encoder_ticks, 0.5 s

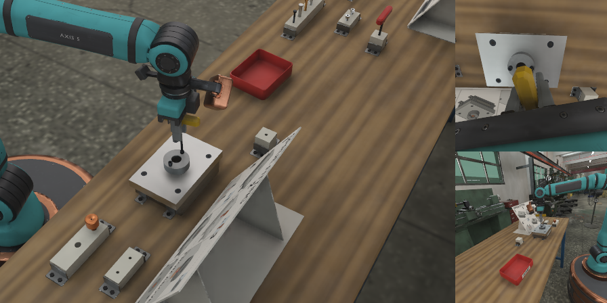R joints -43 -6 102 0 84 5, 451 361 149, 0 0 -100, -61 79 0, 17. Camera 1228 -81 1041, -55 41 -73, 58 82 2
1561,1975,3213,2046,3000,2107,17

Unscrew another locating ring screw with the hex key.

1565,1979,3210,2047,3002,1322,1
